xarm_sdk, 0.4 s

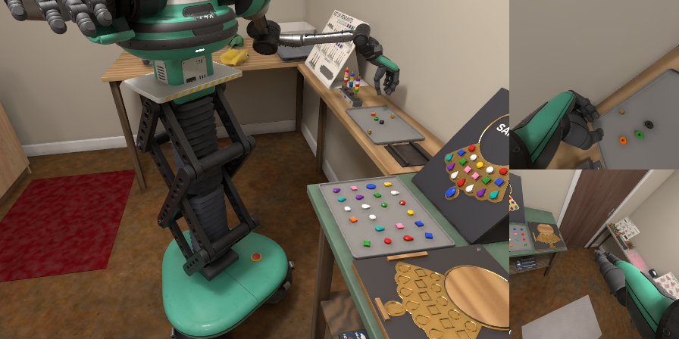R 342 -377 1263, 0 0 -100, 100 0 0, 30, tips 55 104 74, 27 143 97, 5 153 102, -18 145 97, -40 123 85. L 280 626 891, 0 0 -100, -62 -78 0, 20, tips 15 -29 124, 21 -64 126, 4 -64 125, -12 -65 122, -28 -67 109. Base. Camera 799 -507 1334, -62 57 -55, 70 72 -4
right.set_servo_cartesian([341.8, -377.2, 1263.2, -179.9, -0.2, 90.0])
right.set_gripper_position(261)
right.move_thumb(55.2, 103.7, 74.4)
right.move_index(26.6, 143.1, 97.2)
right.move_middle(4.5, 153.3, 102.2)
right.move_ring(-17.6, 144.7, 97.3)
right.move_little(-39.8, 122.6, 85.4)
left.set_servo_cartesian([279.8, 625.7, 890.7, 179.8, 0.0, -38.3])
left.set_gripper_position(174)
left.move_thumb(15.3, -29.5, 124.2)
left.move_index(21.0, -64.0, 125.5)
left.move_middle(3.9, -64.3, 125.2)
left.move_ring(-12.3, -64.5, 121.7)
left.move_little(-27.7, -66.9, 109.2)
base.move(0.0, 0.0, 0.0)

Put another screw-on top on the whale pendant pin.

right.set_servo_cartesian([341.8, -377.4, 1263.1, -179.9, -0.2, 90.0])
right.set_gripper_position(260)
right.move_index(26.7, 143.2, 97.1)
right.move_middle(4.5, 153.4, 101.3)
right.move_ring(-17.8, 144.4, 97.8)
right.move_little(-39.9, 122.6, 85.3)
left.set_servo_cartesian([302.0, 620.6, 877.2, 179.7, 0.1, -21.1])
left.set_gripper_position(172)
left.move_thumb(15.4, -29.4, 124.2)
left.move_index(21.0, -63.9, 125.5)
left.move_middle(3.8, -64.3, 125.2)
left.move_little(-27.5, -67.1, 109.1)
